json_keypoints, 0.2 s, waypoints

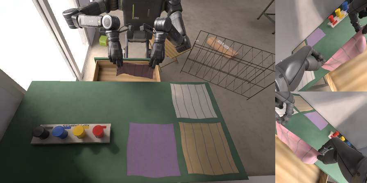R 554 -148 969, 1 4 -100, 99 15 1, 0, tips 15 38 125, 24 49 125, 6 49 126, -10 43 56, -22 41 51. L 553 41 971, 1 -4 -100, -99 15 -1, 0, tips 14 -47 123, 25 -50 125, 6 -57 122, -10 -43 56, -22 -42 51. Base. Camera 1115 -92 1529, -55 6 -83, 3 100 6
{"right": {"points": [553.5, -152.5, 1088.8, 544.6, -149.5, 968.8, 564.4, -146.4, 969.1], "thumb": [14.6, 37.9, 125.0], "index": [23.9, 48.6, 125.2], "middle": [6.1, 49.3, 126.3], "ring": [-9.9, 43.0, 55.8], "little": [-21.7, 41.4, 51.0]}, "left": {"points": [552.6, 46.3, 1090.7, 543.5, 42.8, 970.7, 563.2, 39.8, 970.9], "thumb": [13.9, -47.2, 123.3], "index": [24.6, -50.5, 124.9], "middle": [5.9, -57.1, 122.3], "ring": [-10.2, -43.4, 55.9], "little": [-22.1, -41.7, 50.7]}, "base": [0.0, 0.0, 0.000]}

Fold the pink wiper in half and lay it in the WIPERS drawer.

{"right": {"points": [537.6, -157.9, 1064.6, 528.1, -155.1, 944.6, 547.9, -151.9, 944.8], "thumb": [16.2, 54.5, 119.2], "index": [21.4, 41.7, 122.3], "middle": [5.4, 40.7, 121.6], "ring": [-10.1, 43.3, 55.6], "little": [-21.4, 41.4, 51.0]}, "left": {"points": [536.7, 40.6, 1065.7, 527.0, 37.4, 945.7, 546.7, 34.3, 945.9], "thumb": [20.9, -85.3, 98.5], "index": [17.7, -30.8, 114.2], "middle": [5.4, -43.3, 115.1], "ring": [-10.6, -43.0, 55.6], "little": [-21.6, -41.5, 50.9]}, "base": [-0.1, 0.0, 0.000]}
